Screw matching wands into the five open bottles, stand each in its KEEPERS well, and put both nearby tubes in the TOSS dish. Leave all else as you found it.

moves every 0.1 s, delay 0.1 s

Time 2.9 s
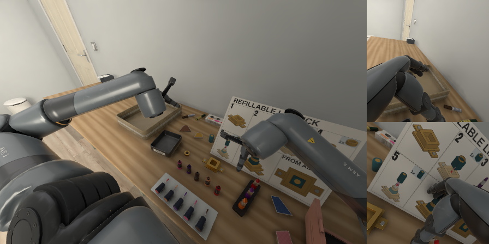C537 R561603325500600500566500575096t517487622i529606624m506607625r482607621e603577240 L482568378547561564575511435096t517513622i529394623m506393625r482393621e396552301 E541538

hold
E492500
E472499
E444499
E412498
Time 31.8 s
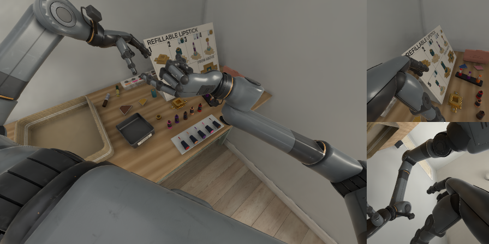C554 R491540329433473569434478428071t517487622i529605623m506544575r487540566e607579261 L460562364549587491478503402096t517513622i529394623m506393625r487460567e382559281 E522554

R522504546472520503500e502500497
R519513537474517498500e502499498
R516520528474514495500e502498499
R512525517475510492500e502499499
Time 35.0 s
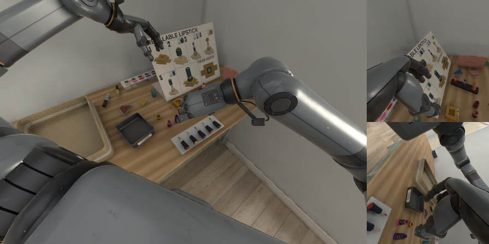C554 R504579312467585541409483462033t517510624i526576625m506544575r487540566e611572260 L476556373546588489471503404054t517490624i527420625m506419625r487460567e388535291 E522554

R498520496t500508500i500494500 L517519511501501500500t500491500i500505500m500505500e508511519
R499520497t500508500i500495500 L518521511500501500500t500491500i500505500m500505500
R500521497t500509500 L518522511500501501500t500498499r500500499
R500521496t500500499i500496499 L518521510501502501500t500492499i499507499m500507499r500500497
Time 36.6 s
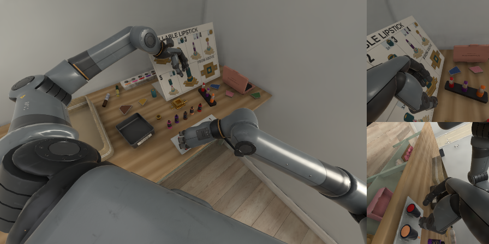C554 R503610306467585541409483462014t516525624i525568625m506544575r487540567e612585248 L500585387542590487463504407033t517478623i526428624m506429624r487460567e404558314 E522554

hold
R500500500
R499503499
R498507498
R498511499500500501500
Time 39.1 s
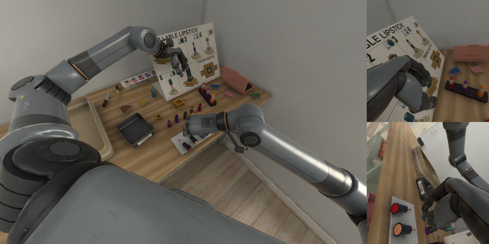C554 R506604314462587531408463493000t517538622i524554623m506543569r487540562e612587245 L500585387542590487463504407033t517478623i526428624m506429624r487460567e404558314 E522554

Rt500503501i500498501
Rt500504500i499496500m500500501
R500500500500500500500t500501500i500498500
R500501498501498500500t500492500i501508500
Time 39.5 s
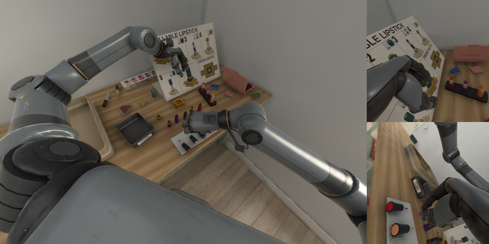C554 R506603314462588530408462495000t517539624i524553625m506544575r487540567e612587245 L500585387542590487463504407033t517478623i526428624m506429624r487460567e404558314 E522554

R499501496502496499500t500486500i501513500
R498503493504493497500i501514500
R498504489507489496500
R497506486509485495500
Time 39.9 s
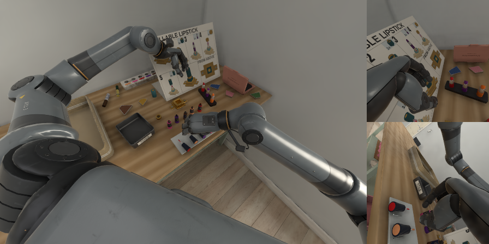C554 R505604312462587531407465486011t517527624i525566625m506544575r487540567e612586246 L500585387542590487463504407033t517478623i526428624m506429624r487460567e404558314 E522554

R497507484511482494500i500501500
R497507483511482493500
R497507483510483493500
R498505488507488495500
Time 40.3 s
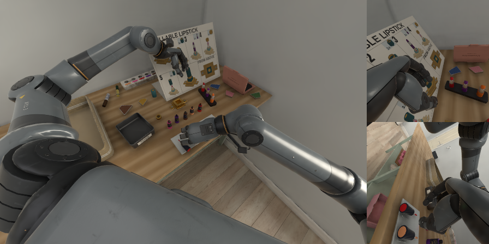C554 R504607305462585535412478457014t516525623i525568625m506544575r487540567e612584248 L500585387542590487463504407033t517478623i526428624m506429624r487460567e404558314 E522554

hold
R500500499500499500500
hold
hold
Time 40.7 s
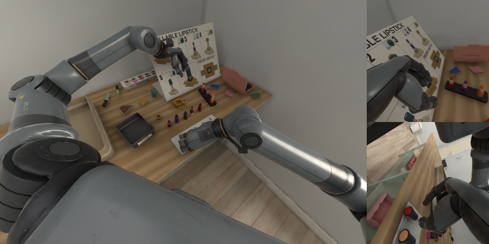C554 R504608302461585536415482450014t516525623i525568625m506544575r487540567e612584248 L500585387542590487463504407033t517478623i526428624m506429624r487460567e404558314 E522554

R500502500
R500504500500499500500
R500508500
R500512500
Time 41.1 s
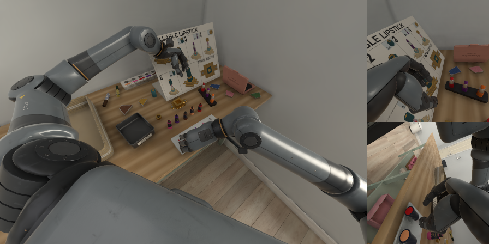C554 R504609303461585536416482449014t516525623i525568625m506544575r487540567e612585248 L500585387542590487463504407033t517478623i526428624m506429624r487460567e404558314 E522554

R500514500
R500514500t500501500i500499500
R500512500t500505500i499495500
R500508500
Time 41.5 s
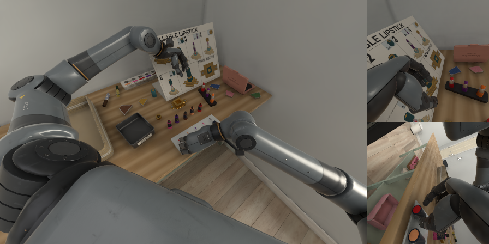C554 R503615303461585536416482449013t517526623i525567625m506544575r487540567e611587246 L500585387542590487463504407033t517478623i526428624m506429624r487460567e404558314 E522554

R500505500t500505500i499495500
Rt500504500i499495500
Rt501503499i500496499
Rt502508498i499491497m500500497r500500498
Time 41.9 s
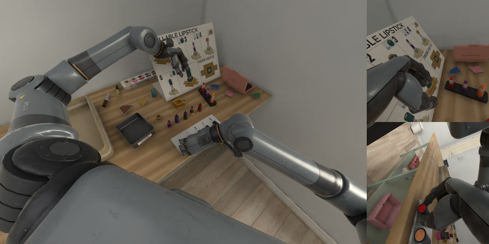C554 R503617303461585536416482449007t516530624i525563626m506544575r487540567e611587246 L500585387542590487463504407033t517478623i526428624m506429624r487460567e404558314 E522554

Rt502513496i499486495r500500497
Rt502511497i499489496m500500497
Rt502508498i499492497m500500497r500500497
R500497500t502504499i499495498m500500497r500500497
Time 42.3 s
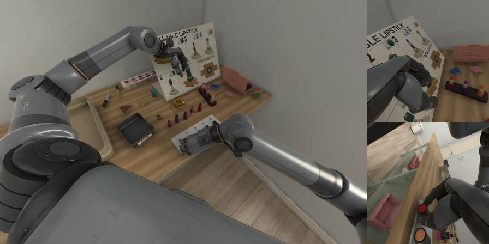C554 R503617303461585536416482449005t516531623i525562625m506544572r487540564e611587246 L500585387542590487463504407033t517478623i526428624m506429624r487460567e404558314 E522554

R500493500m500500497
R501487502498501501500t502505499m500500497r500500497
R502482505496504502500m500500497
R503481509493508504500
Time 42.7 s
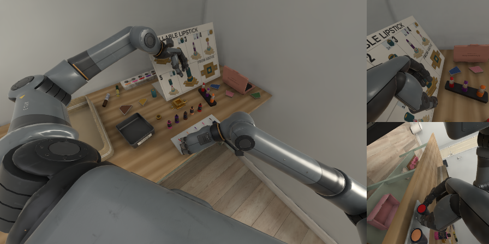C554 R504613303460585534415480451007t516530623i525562625m506544568r487540560e611586247 L500585387542590487463504407033t517478623i526428624m506429624r487460567e404558314 E522554

R504480513490512506500m500501498r500501498
R506482516487515507500
R507485519485518509500
R507487521484520510500
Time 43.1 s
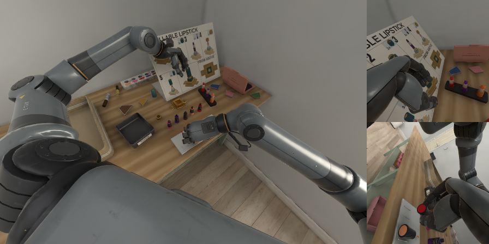C554 R506605309459587528410466473007t516530623i525562625m506545566r487541558e612586246 L500585387542590487463504407033t517478623i526428624m506429624r487460567e404558314 E522554

R507487522483520510500
R508487521484520509500r500501500
R508487520484520509500
R508488520484520510500
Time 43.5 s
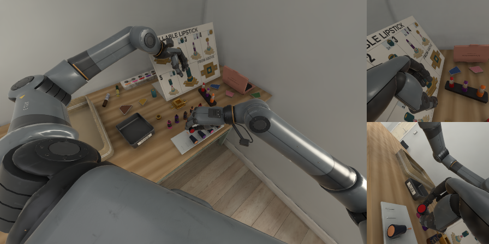C554 R509599318454587519413451511007t516530623i525562625m506545565r487542558e612586245 L500585387542590487463504407033t517478623i526428624m506429624r487460567e404558314 E522554

R508488520484520510500
R508489520484520510500t501507498i499494498
R508491521483520510500t501509498i499493498m500500499r500500499
R507494521483520509500t501510497i499491497m500500498
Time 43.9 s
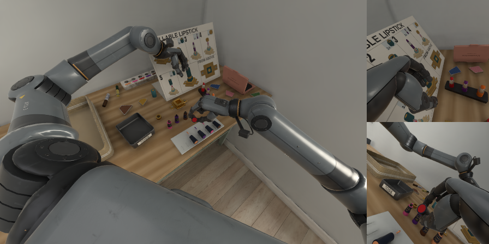C554 R512594327446583512430447549007t516530623i525562625m506545565r487542558e612587244 L500585387542590487463504407033t517478623i526428624m506429624r487460567e404558314 E522554

R508497521484520509500t502511497i499490497
R508499520484520510500t503512497i499488496
R509499520483521510500t503513497i499487496
R509500521483521509500r500501499
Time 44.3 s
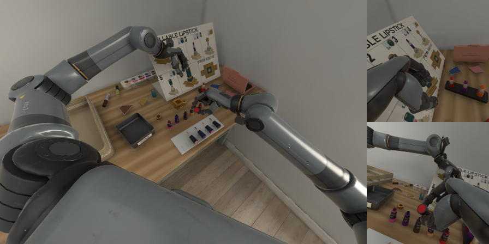C554 R515593336437577509457456579006t516531623i525562625m506545564r487542557e609592244 L500585387542590487463504407033t517478623i526428624m506429624r487460567e404558314 E522554

R508500521484520509500t503513496i499487495
R507500521484520510500
R507501520483520510500
R508501520483521509500
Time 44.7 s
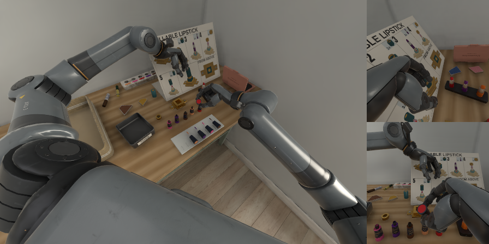C554 R519592346429570511489474596006t515531623i525561624m506545564r486543556e601598246 L500585387542590487463504407033t517478623i526428624m506429624r487460567e404558314 E522554

R508500520484521509500
R507500518484520509500
R506502516483520509500
R504504513485518509500
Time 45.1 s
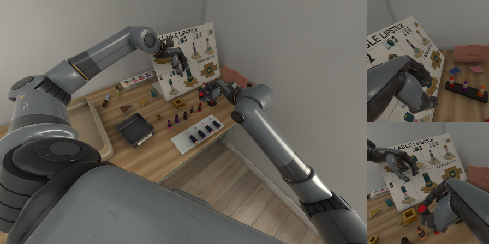C554 R522592354424563516521501598006t515531623i525561624m506545564r486543556e593602251 L500585387542590487463504407033t517478623i526428624m506429624r487460567e404558314 E522554

R503506509486517508500
R502505505490512505500t504511497i499490497
Rt504509498i499491498
Rt504505499i500495499
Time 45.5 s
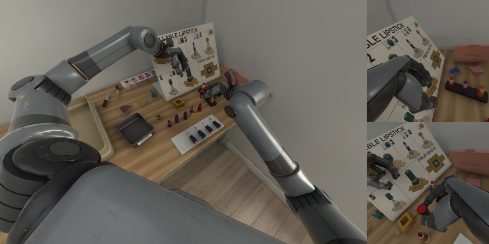C554 R523594358422559521540520590006t516531623i525562625m506545564r486543556e589604253 L500585387542590487463504407033t517478623i526428624m506429624r487460567e404558314 E522554

Rt503505499r500499501
Rt502506499m500500501
R500502499
R501504497500501500500
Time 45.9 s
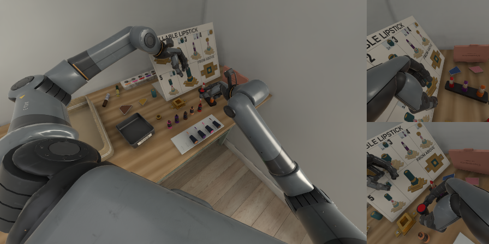C554 R523594358422559522540520590007t517530623i525562625m506545564r486542557e589604253 L500585387542590487463504407033t517478623i526428624m506429624r487460567e404558314 E522554

R501504497
hold
hold
hold
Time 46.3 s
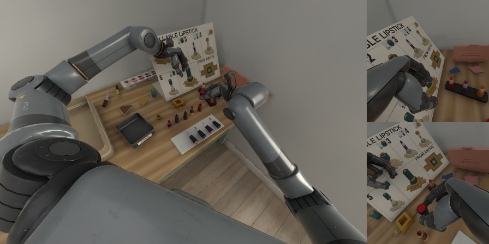C554 R523596357422559522541520589007t517530624i525562625m506545564r487542557e589605252 L500585387542590487463504407033t517478623i526428624m506429624r487460567e404558314 E522554

R500501500
R500502500
R500502500t500506498r500500501
R500502500
R500503500
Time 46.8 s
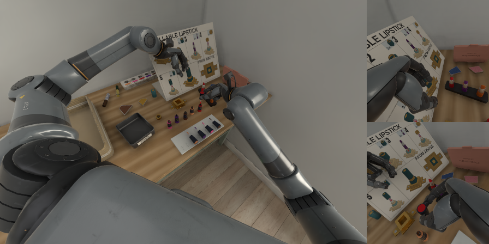C554 R523597357422559522541520589007t517530623i525562625m506545564r487542558e589605252 L500585387542590487463504407033t517478623i526428624m506429624r487460567e404558314 E522554

R500503500
R500503500
R500504500
R500505500
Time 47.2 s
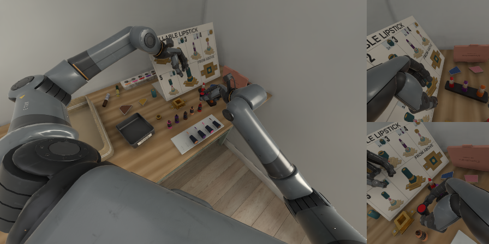C554 R523598357422559522541520589007t516530623i525562625m506545564r487542558e588606251 L500585387542590487463504407033t517478623i526428624m506429624r487460567e404558314 E522554

R500506500
R500506500
R500505500
R500505499
